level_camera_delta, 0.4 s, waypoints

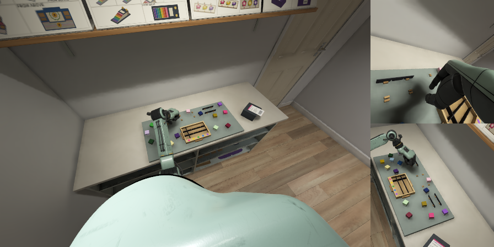R -101 744 598, 5 100 7, 47 -8 88, 5, tips 19 39 148, 21 74 150, 8 52 90, -14 48 80. Base. Camera 826, 0 79 61, 100 0 0

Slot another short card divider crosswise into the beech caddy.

R440501538502449500501t500500500i500500500m500500500r500500500 B500500500
